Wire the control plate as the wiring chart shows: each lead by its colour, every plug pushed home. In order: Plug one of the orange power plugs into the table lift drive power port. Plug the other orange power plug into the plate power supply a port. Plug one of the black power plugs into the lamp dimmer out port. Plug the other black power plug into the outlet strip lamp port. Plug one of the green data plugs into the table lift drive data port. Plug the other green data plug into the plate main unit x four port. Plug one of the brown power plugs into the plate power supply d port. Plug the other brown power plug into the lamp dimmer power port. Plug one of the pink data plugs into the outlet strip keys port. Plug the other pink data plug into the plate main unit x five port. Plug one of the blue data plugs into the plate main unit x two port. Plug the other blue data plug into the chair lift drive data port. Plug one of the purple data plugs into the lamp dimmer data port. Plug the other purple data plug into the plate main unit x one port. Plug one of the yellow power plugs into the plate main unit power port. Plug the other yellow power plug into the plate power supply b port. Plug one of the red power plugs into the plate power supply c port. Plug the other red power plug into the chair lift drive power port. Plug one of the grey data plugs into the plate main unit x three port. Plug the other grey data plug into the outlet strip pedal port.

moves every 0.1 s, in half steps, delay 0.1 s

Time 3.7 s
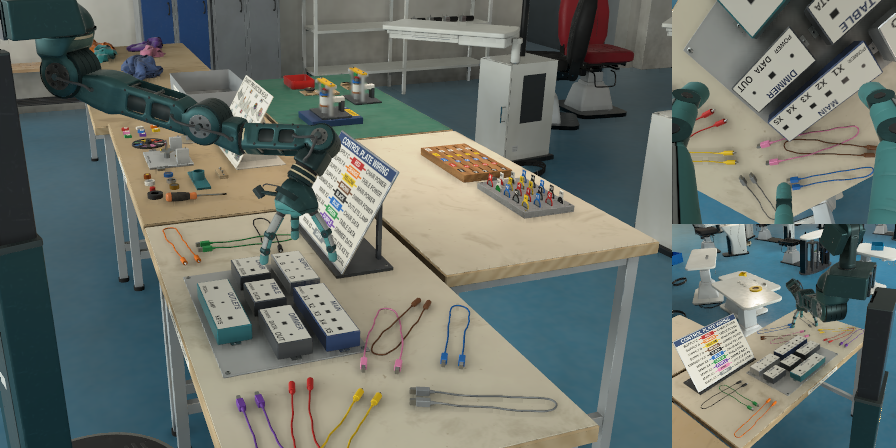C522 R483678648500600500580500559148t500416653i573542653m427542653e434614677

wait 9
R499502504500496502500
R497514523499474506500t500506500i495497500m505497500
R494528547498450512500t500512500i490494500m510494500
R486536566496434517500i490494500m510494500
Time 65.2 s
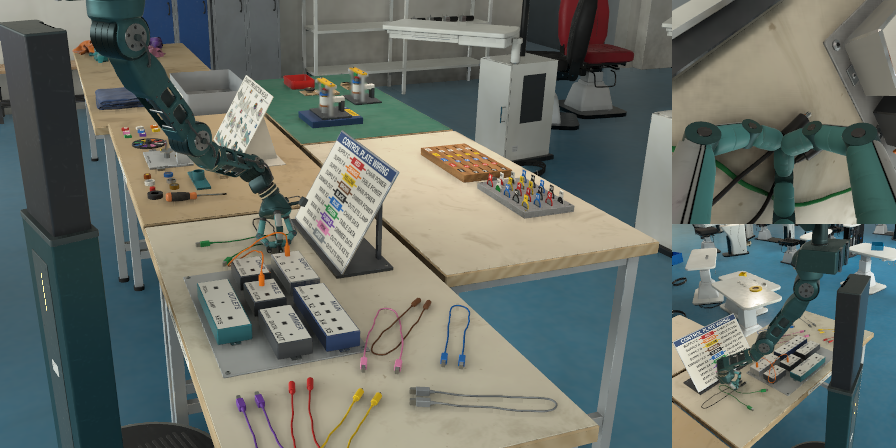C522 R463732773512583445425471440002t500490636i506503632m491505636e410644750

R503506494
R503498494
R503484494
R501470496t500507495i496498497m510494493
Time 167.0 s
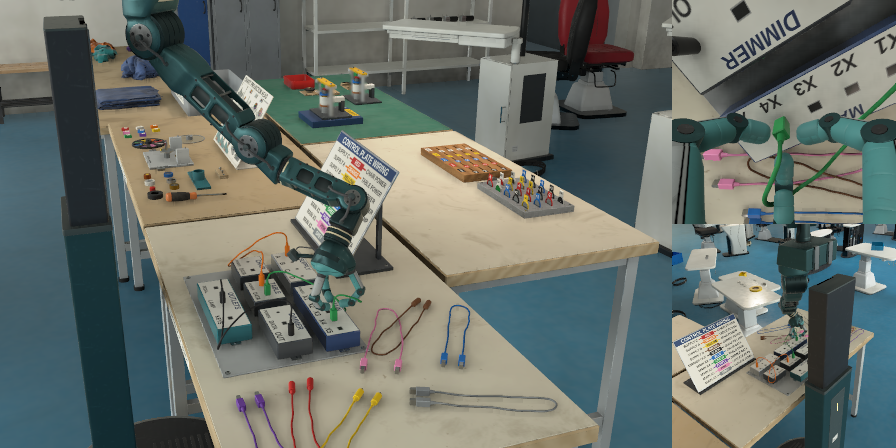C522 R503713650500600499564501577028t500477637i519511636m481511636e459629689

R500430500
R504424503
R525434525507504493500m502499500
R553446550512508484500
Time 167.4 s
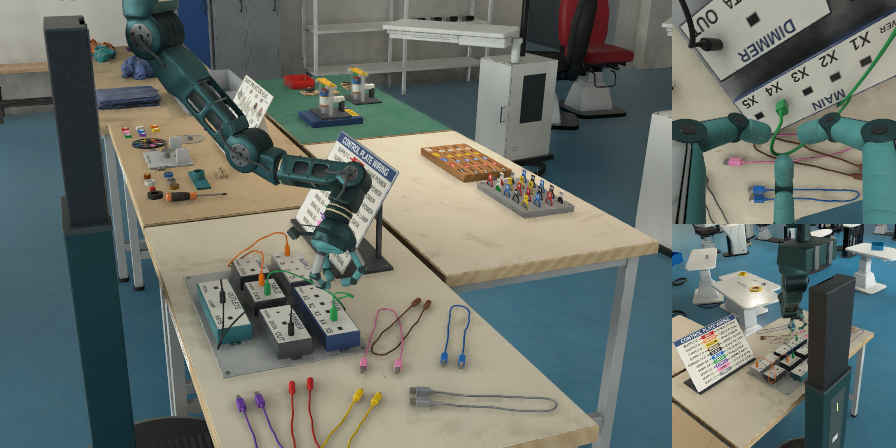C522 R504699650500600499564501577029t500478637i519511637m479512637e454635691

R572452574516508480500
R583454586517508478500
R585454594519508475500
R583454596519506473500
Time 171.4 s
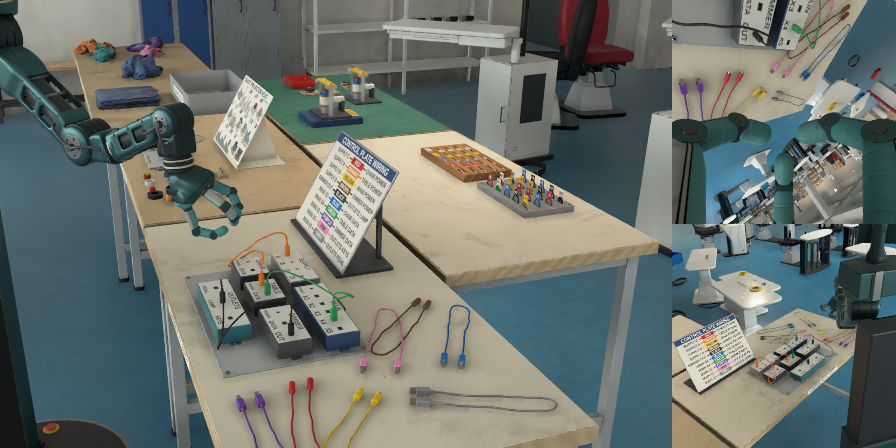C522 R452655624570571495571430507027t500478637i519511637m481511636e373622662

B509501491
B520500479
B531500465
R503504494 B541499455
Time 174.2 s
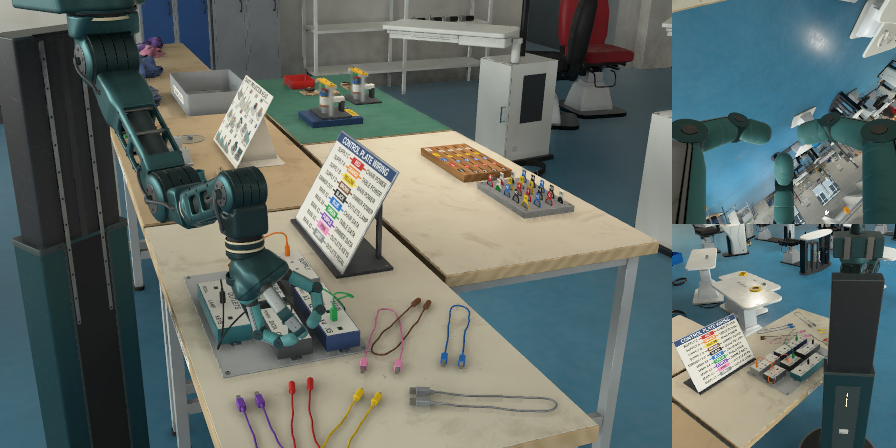C522 R498655517563571470569430481027t500478637i519511637m481511636e433622582

B532502588
R504502501500498500500 B533502591
B533503591
B533503591
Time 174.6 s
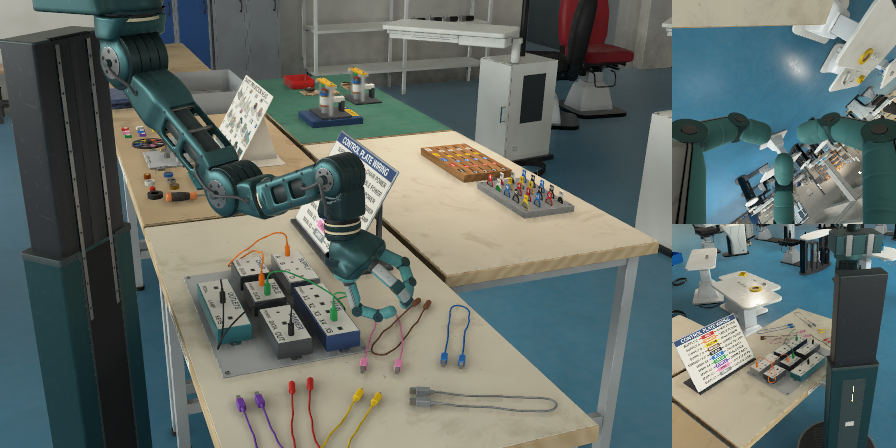C522 R537655542569571486572430498027t500478637i519511637m481511636e459622589

B532503587
B531503582
B529503577
B527502570
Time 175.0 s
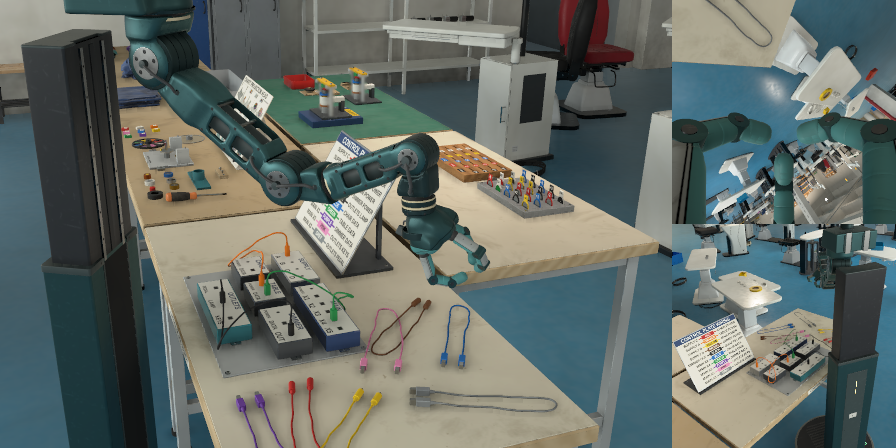C522 R570655577570571502570430515027t500478637i519511637m481511636e483622604

R498500498 B524502560
B520502551
B516502541
R496498499 B512501529
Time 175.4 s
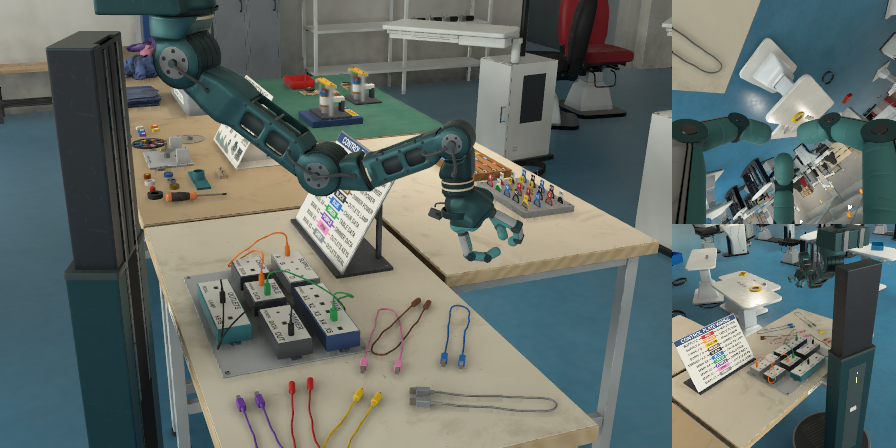C522 R588655604569571514567430526027t500478637i519511637m481511636e498622618

R496496497500502500500 B508501518
hold
R498498496
hold
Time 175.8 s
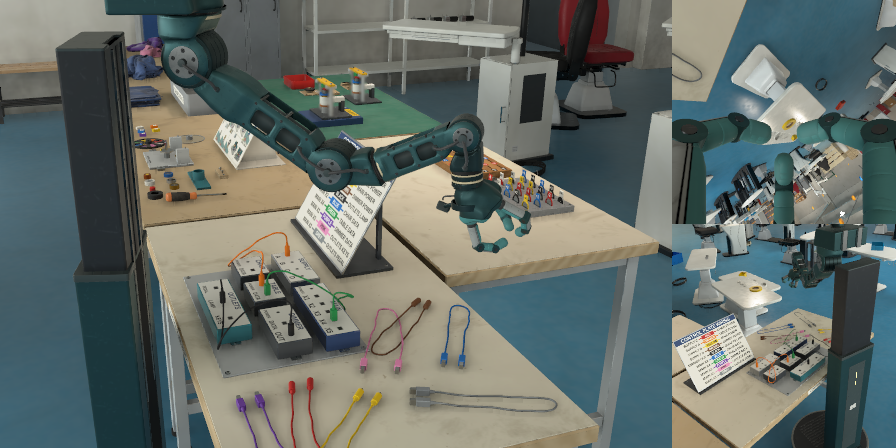C522 R592655612568571516566431529027t500478637i519511637m481511636e503622624

hold
hold
hold
B500500500
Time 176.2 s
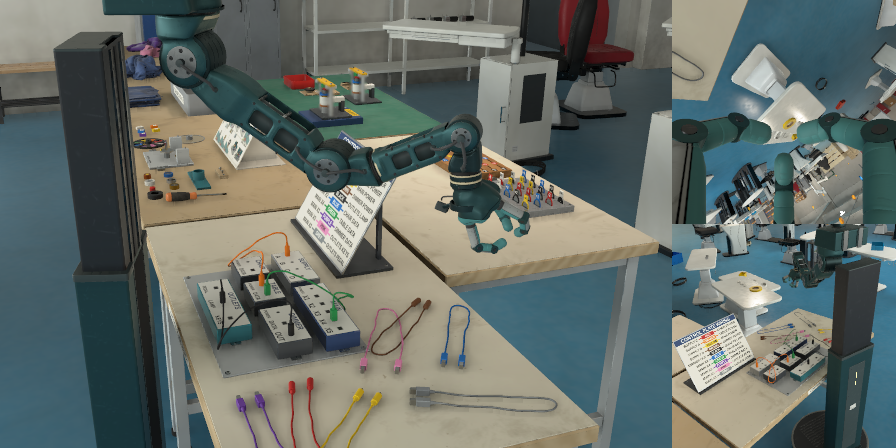C522 R591655612568571516566430529027t500478637i519511637m481511636e503622623

R500510500e500510500
R498524500e500526500
R498542500e500540500
R500552500e498546500
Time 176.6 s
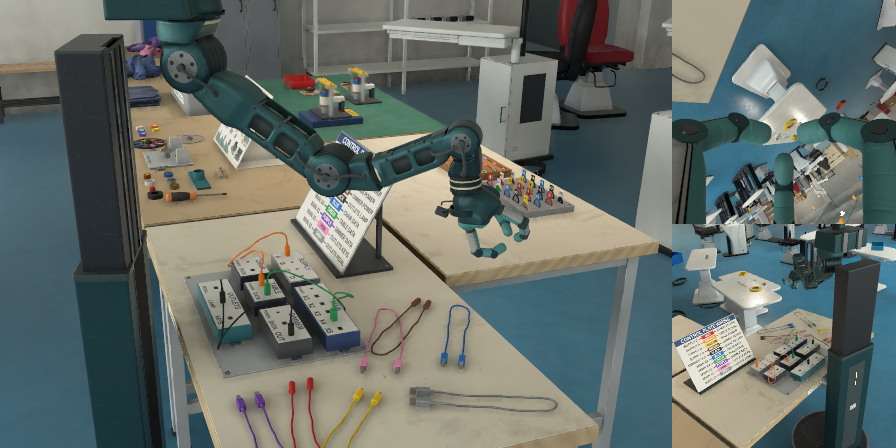C522 R591659612568571516566430529027t500478637i519511637m481511636e503624623

R502552500e498546500
R502548500e500544500
R500542500e500542500
R498532500e502538500
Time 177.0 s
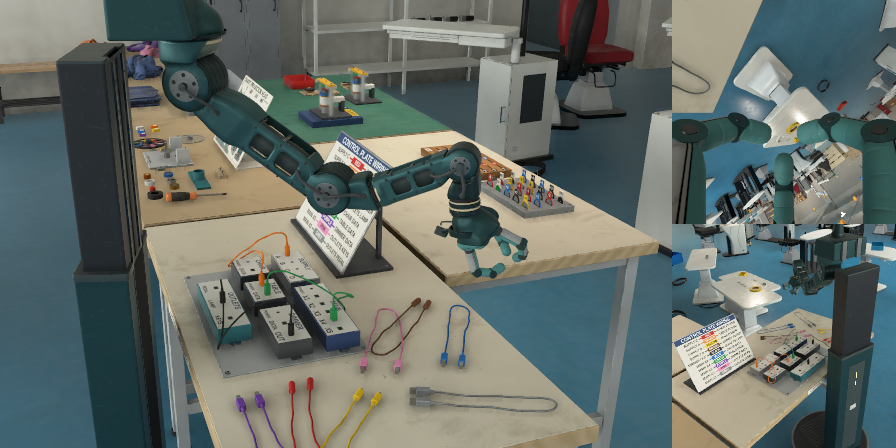C522 R591670612568571516566430529027t500478637i519511637m481511636e502634623

R498516500e502528500
hold
hold
hold
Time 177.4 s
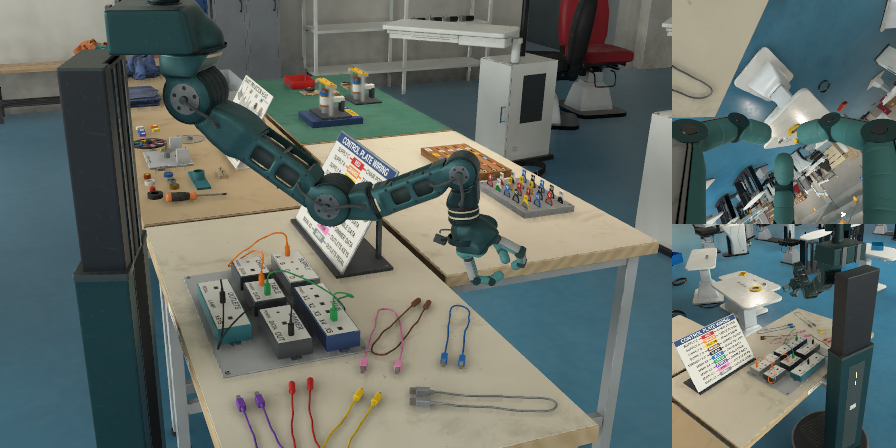C522 R591673612568571516566430529027t500478637i519511637m481511636e503640623

hold
R496516517504500503500
R491534537509500507500
R483548559513502510500
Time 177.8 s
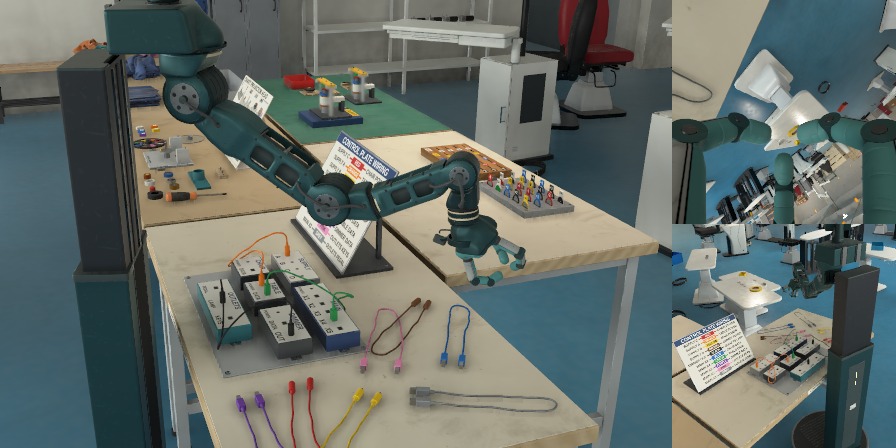C522 R591675614567572518567431527027t500478637i519511637m481511636e503640624

R479556569514502512500
R474564582518502514500
R469572591520502516500
R464572595520502518500
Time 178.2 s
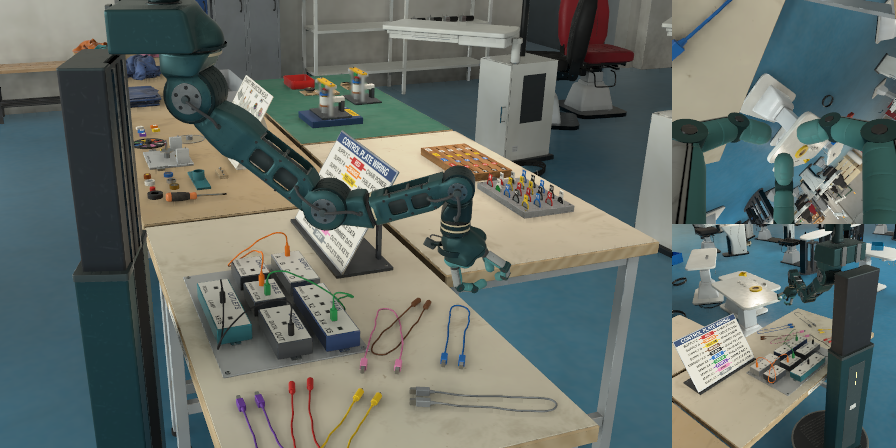C522 R586687630561575525573435518027t500478637i519511637m481511636e500644629

R460568596520502518500
R454564597521504520500
R452562597519504520500
R448562597519502520500
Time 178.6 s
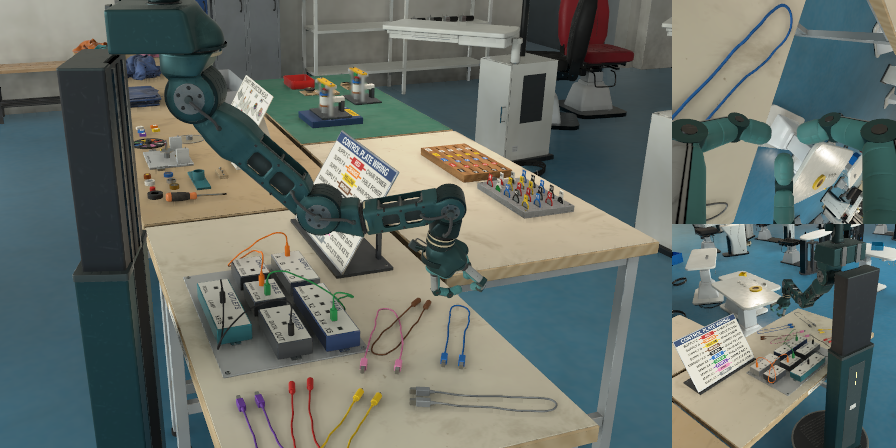C522 R576701650551579535582443508027t500478637i519511637m481511636e496650635

R446560596521502522500
R443556594521502522500
R443554592519504520500
R444552584516504518500
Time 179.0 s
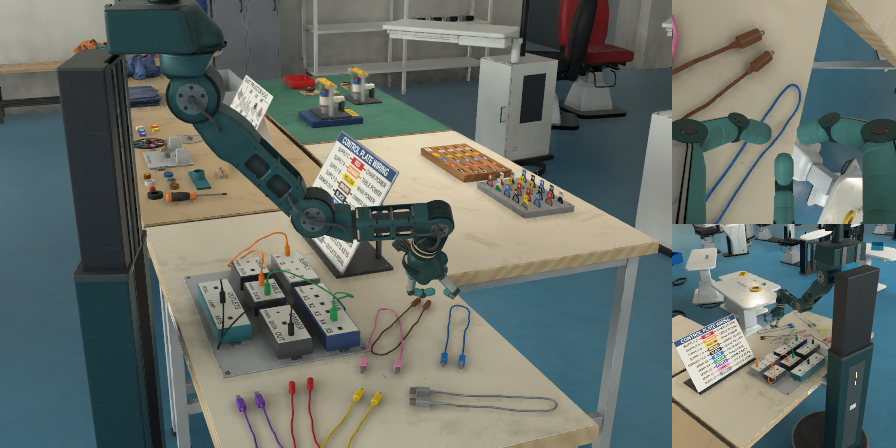C522 R565714671540580545590456499027t500478637i519511637m481511636e492654642

R449546573516504518500
R457538558514504514500
R467532542511504511500
R481518525507504507500
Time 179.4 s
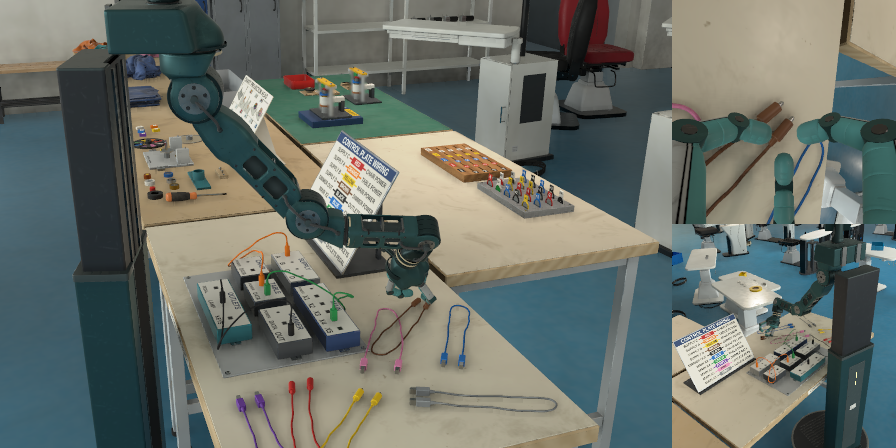C522 R554723685532579552594467492027t500478637i519511637m481511636e488657646

hold
hold
hold
R502514498
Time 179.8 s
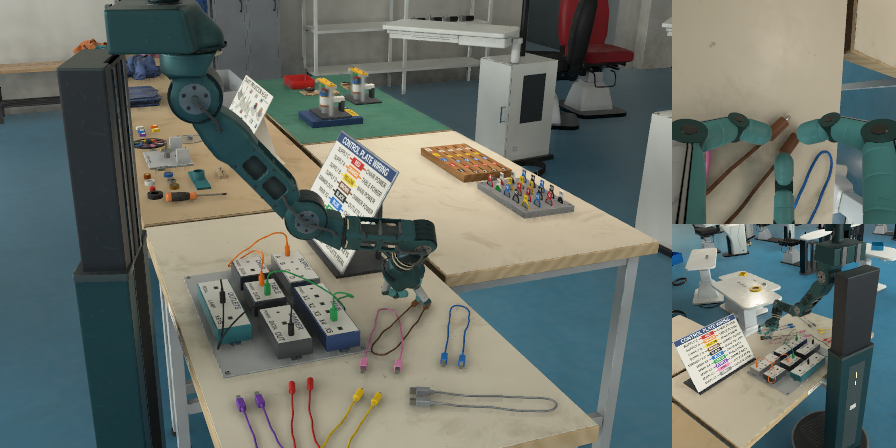C522 R552725687531579553595470490027t500478637i519511637m481511636e488657647

R502528498500500498500
R500530500
R500522500
R500518500
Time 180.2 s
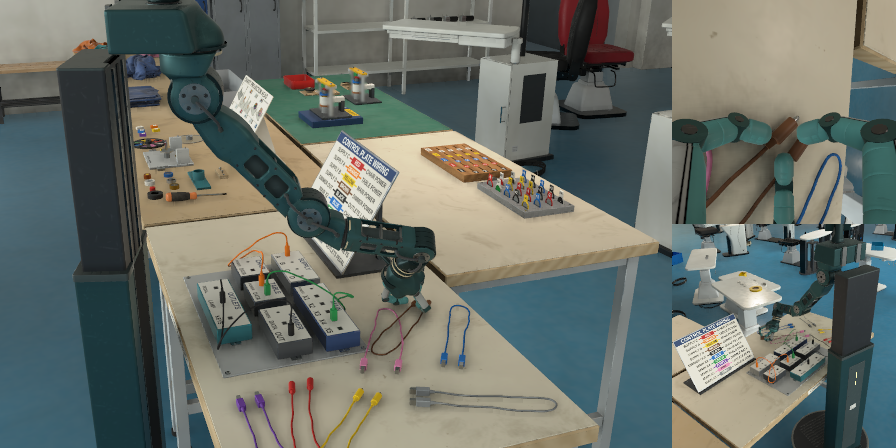C522 R553729687532579553594469490027t500478637i519511637m481511636e489656647

R500516500t500503500i497498500m502499500
R498512500t500505500i495497500m504498501
R498512500m503498501
Rt500504500i495497500m504498501
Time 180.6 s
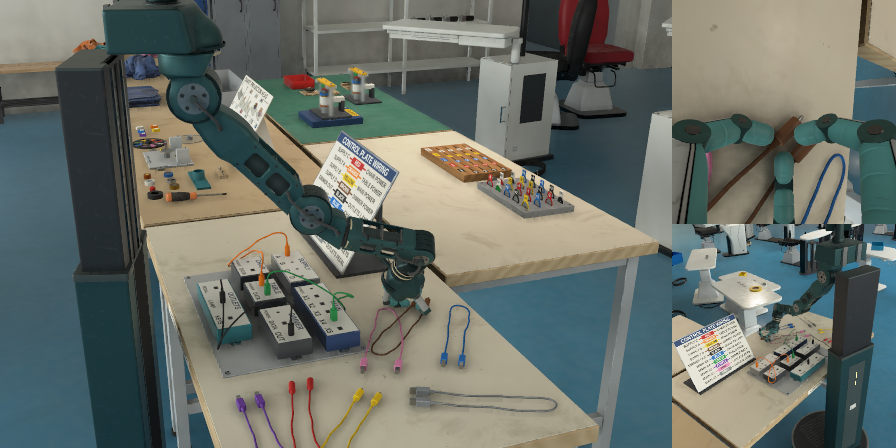C522 R553731687533579553594468490021t500482637i516509637m483510636e491655648

Rt500504500i495497500m504498500
Rt500504500i495497500m504498500
Rt500504500i495497500m504498500
Rt500504500i495497500m504498501
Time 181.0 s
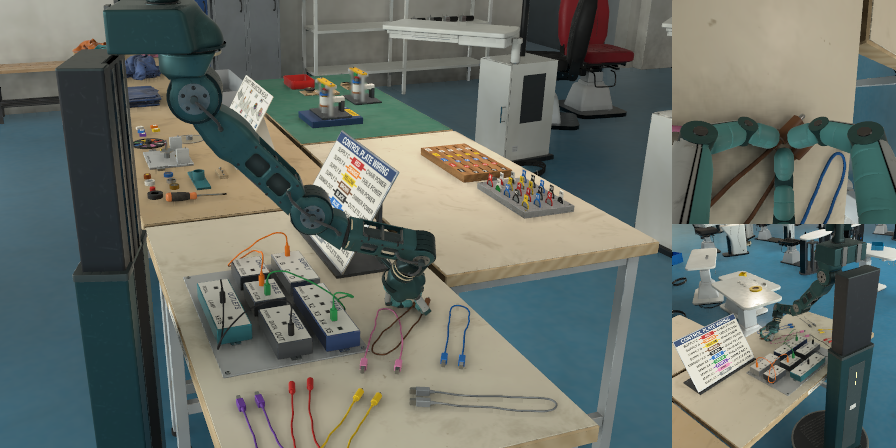C522 R553731686533579552594468490011t500486637i511506637m487507636e491655647

Rt500499500i500500499
Rm501499500
Rt500503497i496497497m504498497
Rt500505497i494497497m504498496
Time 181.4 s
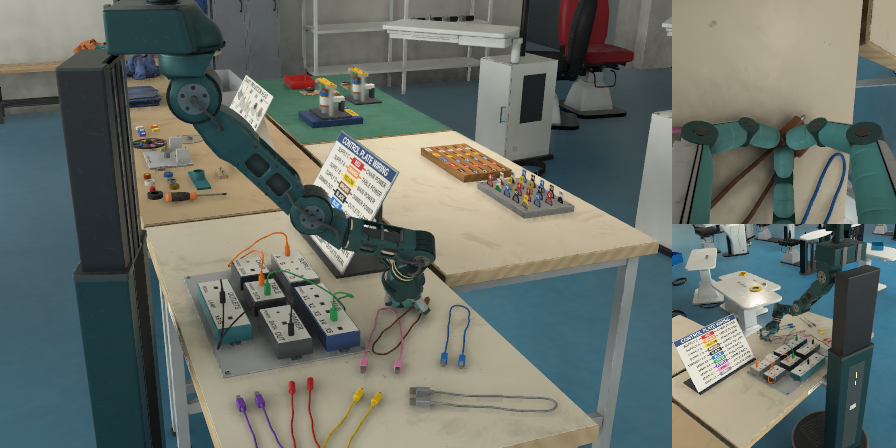C522 R553731686533579552594468490009t500486637i510506636m489506636e491655647

Rt500505498m504498498
hold
Ri496498499m504498498
Rt500505497i496498499m505497497
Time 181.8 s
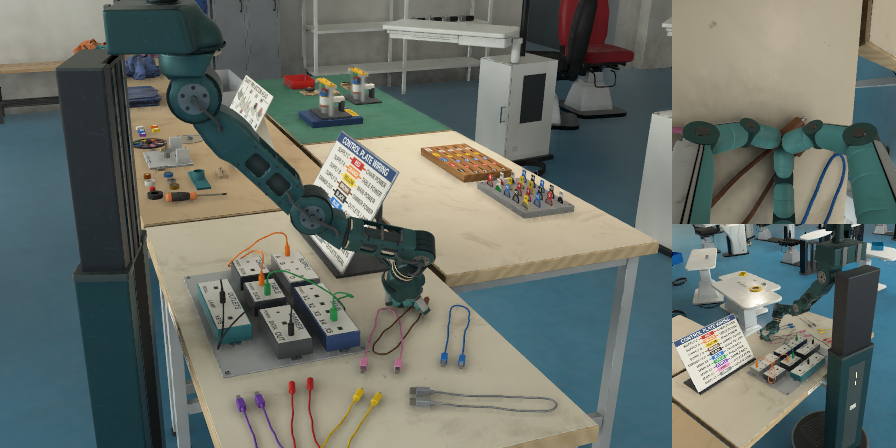C522 R553731687533579553594468490005t500488637i506504634m490506636e491655647

R497510504t500505496i497498499m506497496
Rt500506496i497498498m506496496
R495510505i496498498m507496496
R495512505t500506496i495497497m507496495
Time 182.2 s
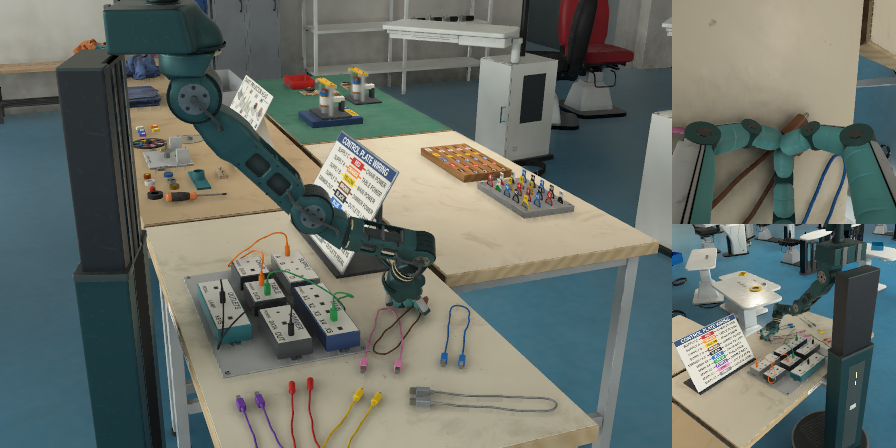C522 R553732686533579552594468490002t500489636i505503633m490506635e491654648

R495514505t500507496m508495495
hold
hold
Rt500507495i494497496m509495494
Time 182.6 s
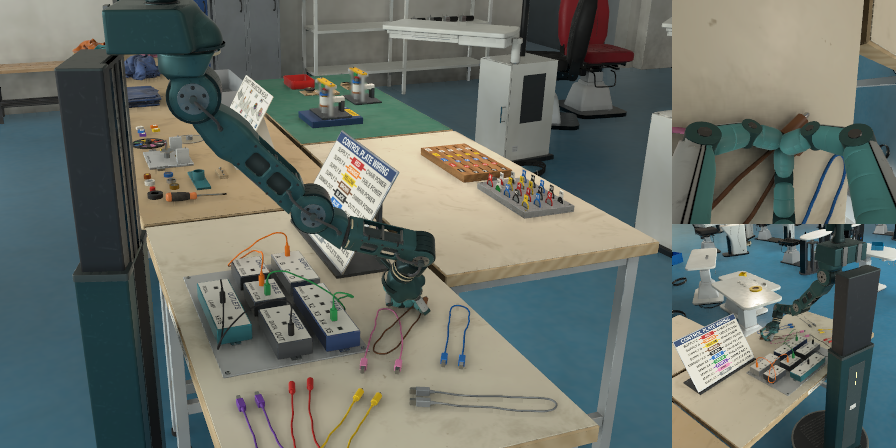C522 R553732686533579552594468490001t500489637i504503633m490506635e492654648

hold
R495508505
R495498505
R495486505
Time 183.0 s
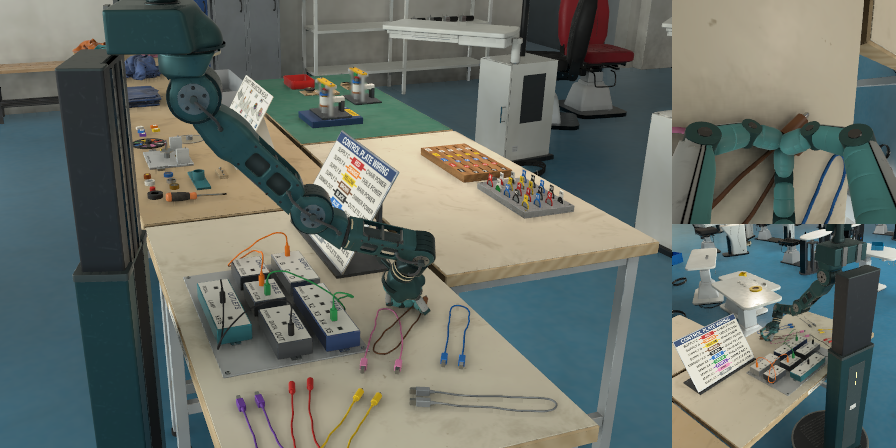C522 R553731686533579552594468490001t500489637i504503633m490506635e491654648

R497472504
R498460502i495497497m508496495
R498460500t500506496i496498498m506496496
R498474498
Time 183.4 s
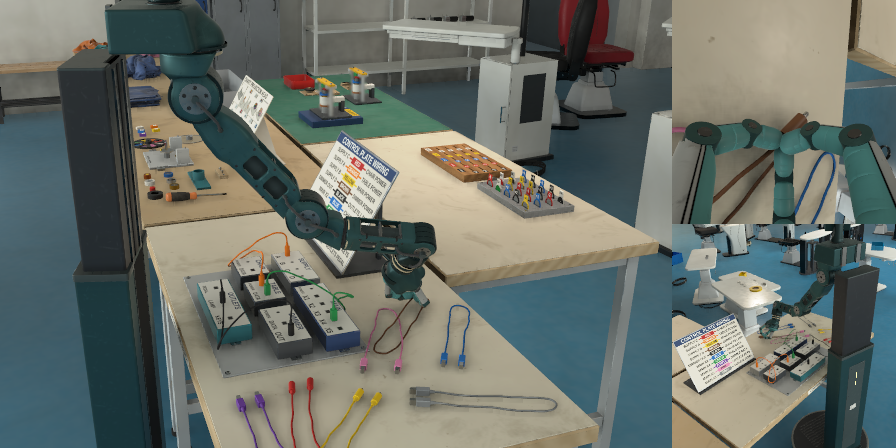C522 R553725687532579553594469490001t500489637i504503634m490506636e488657647

hold
hold
hold
R510472501498492486500
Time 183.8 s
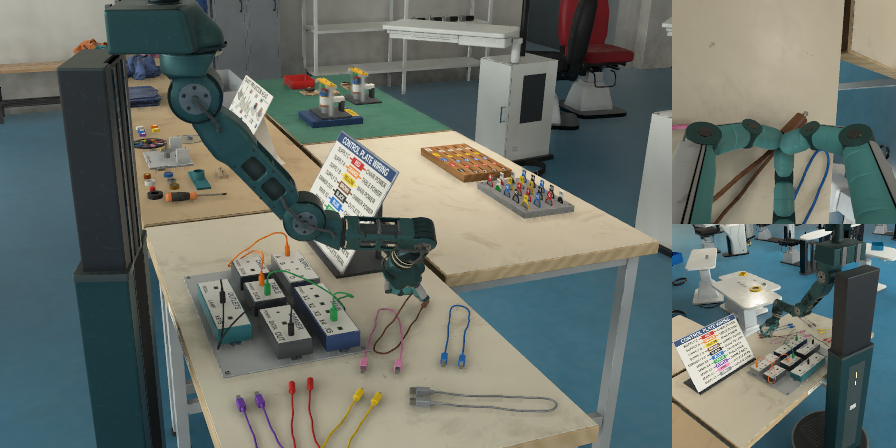C522 R553723687532579553594469490001t500489637i504503634m490506636e487658647

R518440500496484470500m507496495
R522412497494478456500
R522396497493476446500t500507496i495497497m508496495
R522378495492476438500t500508495i494497496m509495494
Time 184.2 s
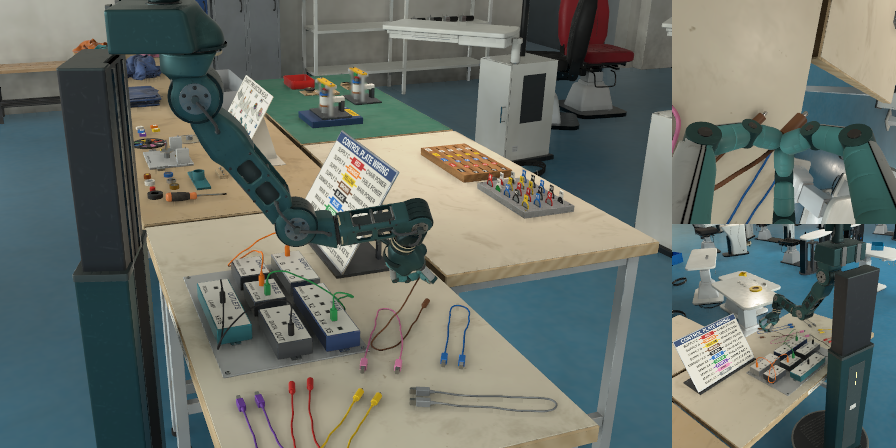C522 R557709687543572555585448502001t500489637i504503634m490506636e482661647

R520366496490478435500t500509494i493496495m510494493
R515362494488480435500i492495494m511494492
R511360493488480435500
R507362493488480439500
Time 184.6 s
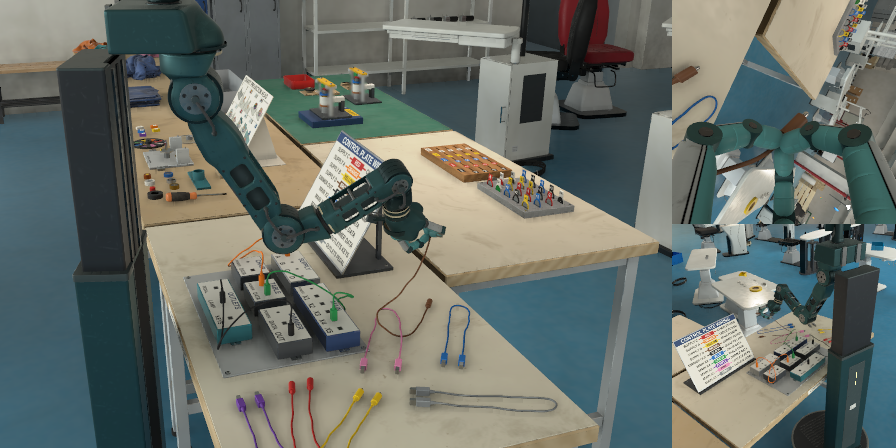C522 R561681686563551559551416519001t500489637i504502634m491505637e476665647

R505360491487482441500
R501360492485482443500
R497360492485482445500
R493362493485484445500
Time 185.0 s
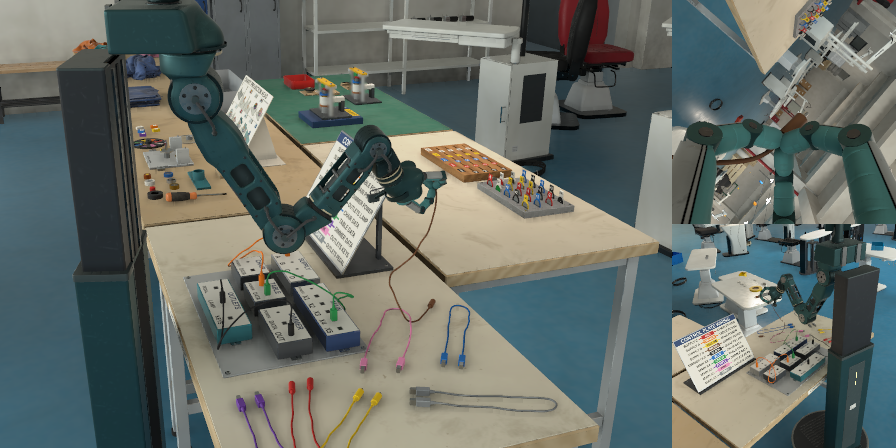C522 R561651684571529564509406532001t500489637i504502634m491505637e476665647

R491362493485486445500
R487362494483486448500
R485362492484486450500
R483364492484488450500
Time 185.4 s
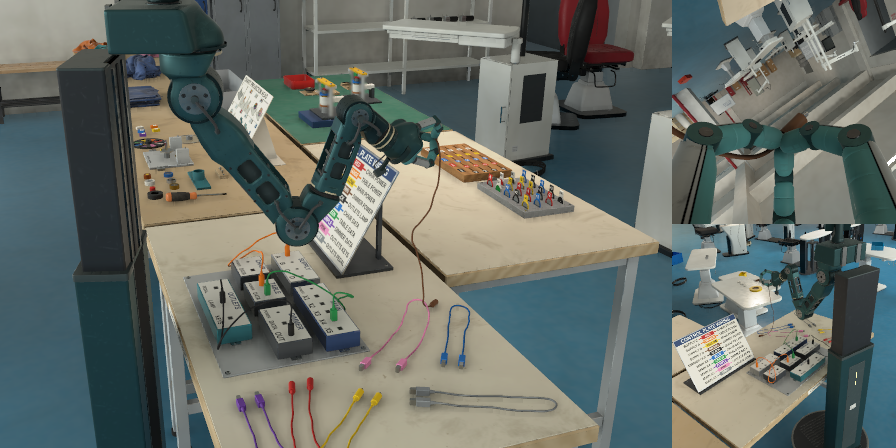C522 R559621683571510570470414542001t500489637i504502634m491505637e483661647

R483372494484490452500
R488388500485492460500
R493408507484496468500
R499450524479504476500
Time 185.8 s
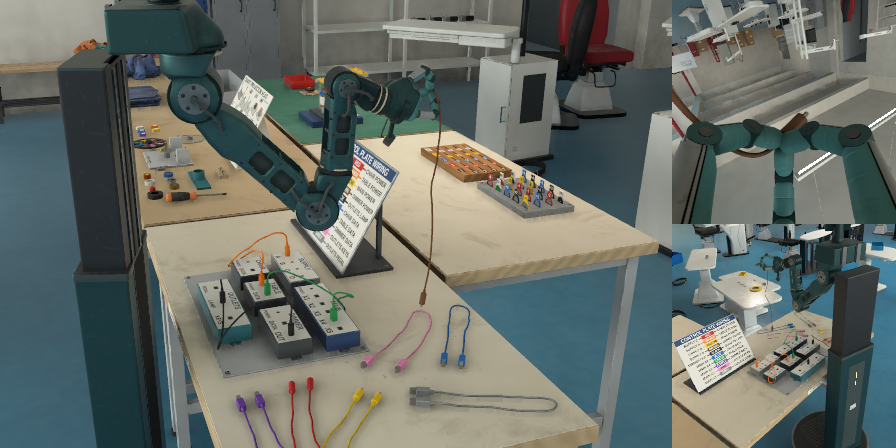C522 R556595682567496574443434548001t500489637i504502634m491505637e494652646

R505492538474510487500
R505534538474508499500
R503564526477504509500t500507495i495497496m508495494
R500580514479500513500
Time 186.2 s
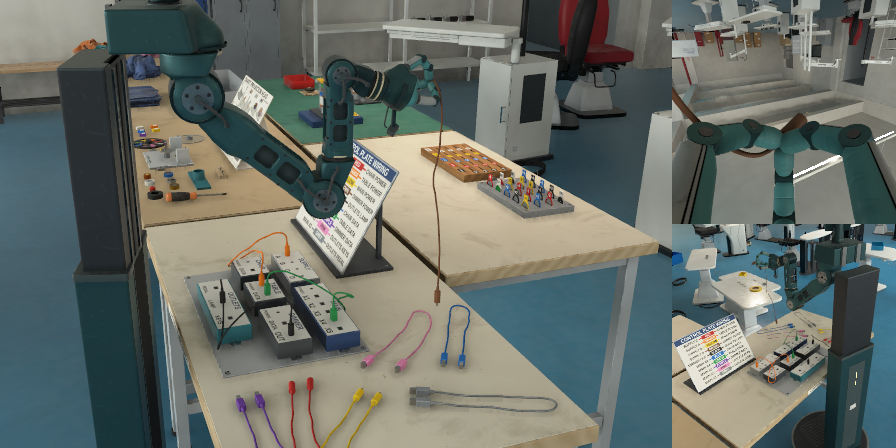C522 R557596689570505571441448562001t500489637i504502634m491505637e496648655

R493584507478496515500
R484596502472494516500
R474610499466490516500
R464620499460488519500
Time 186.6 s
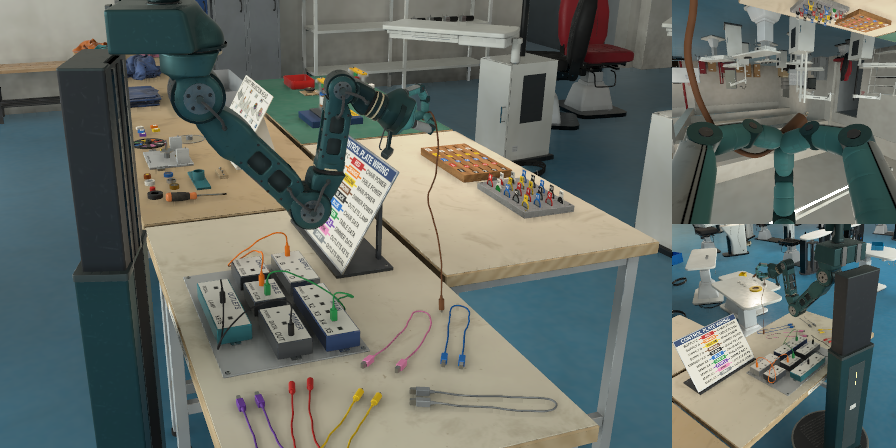C522 R554616690566525570444454569001t500489637i504503634m491505637e489655656

R459626497458486521500
R459630495457486524500
R457630493457486524500
R455628492457484524500
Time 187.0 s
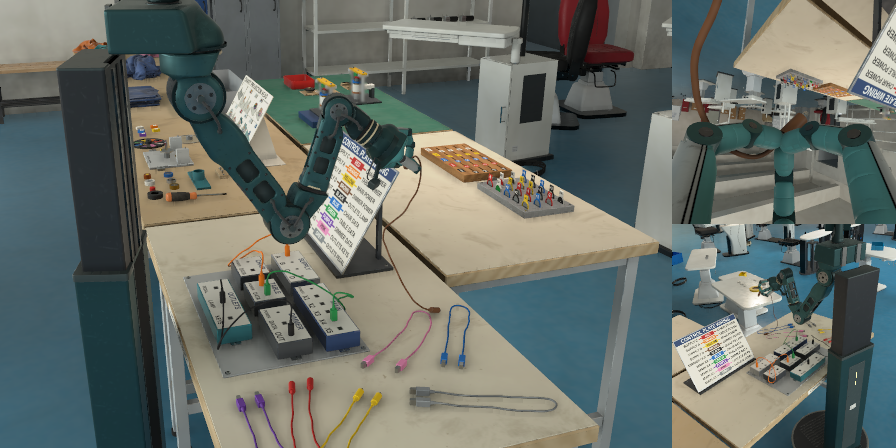C522 R546644689553556564443468575001t500489637i504503634m491505637e477663655

R454628490457484526500
R452628490455484526500
R450628488455482526500
R450628486455482526500
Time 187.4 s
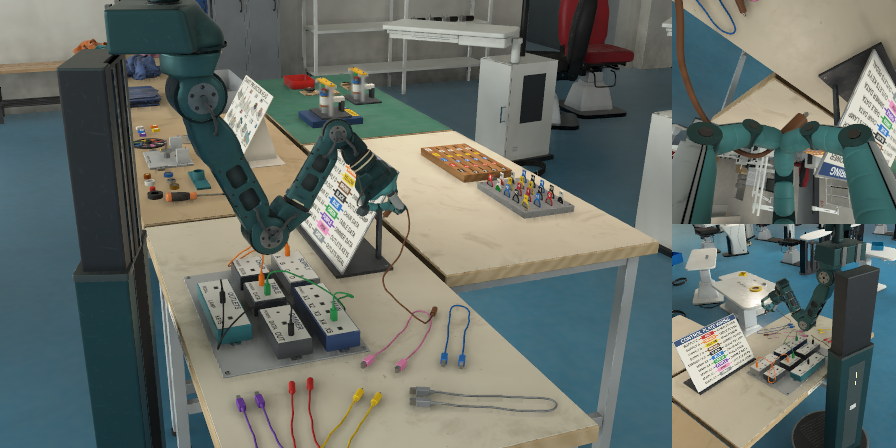C522 R535672686534581547438482576001t500490637i504503634m491505637e465669654

R450626484455482526500
R448624484457482526500
R450618484459482523500
R454604484462484519500
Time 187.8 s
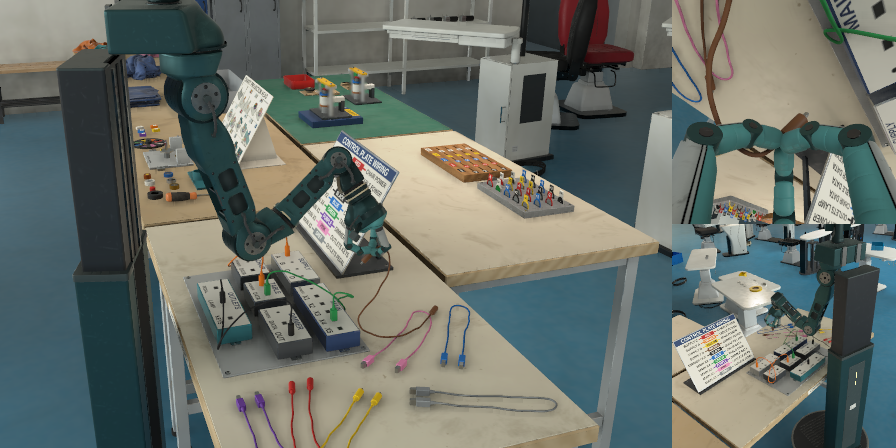C522 R524699682512597521431493572001t500490637i504503634m491505637e455673653

R462586487470486516500i494497496
R470564490477490511500
R481548492487492508500
R487536496494496503500
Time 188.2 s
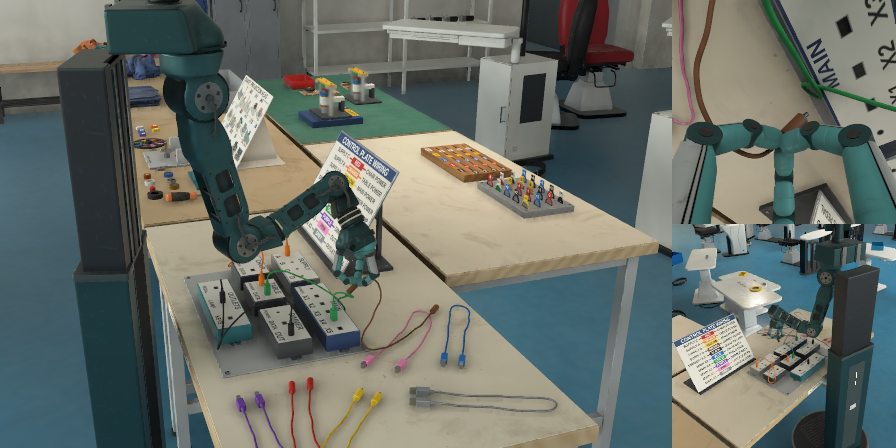C522 R516716679501600501424500566001t500490637i504503635m491505637e450674652

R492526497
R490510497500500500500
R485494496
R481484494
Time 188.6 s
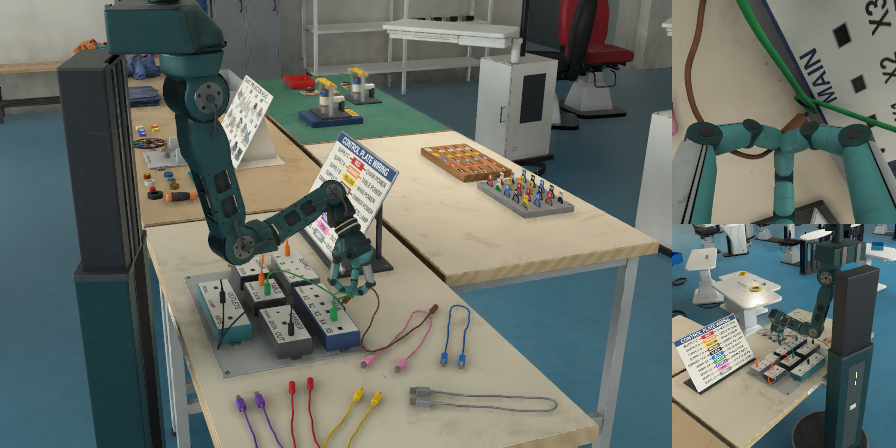C522 R514720678500600500424500565001t500490637i504503635m491505637e448674651

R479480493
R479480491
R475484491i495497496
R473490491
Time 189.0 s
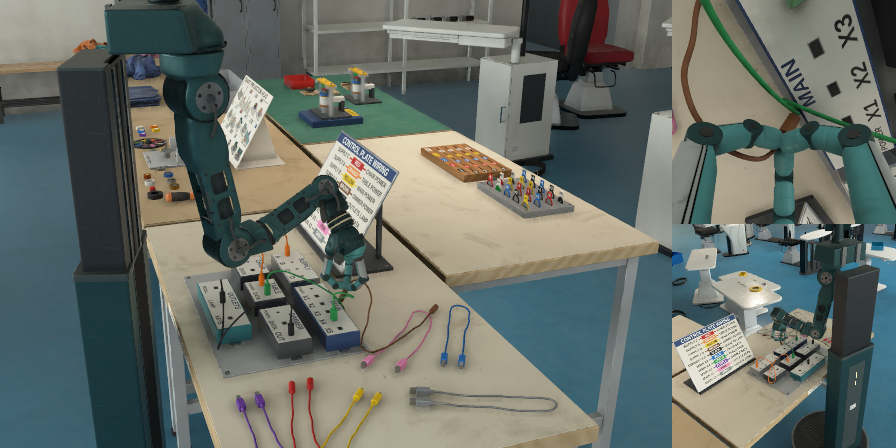C522 R509716676500600500424500565001t500490637i504502635m491505637e445675649

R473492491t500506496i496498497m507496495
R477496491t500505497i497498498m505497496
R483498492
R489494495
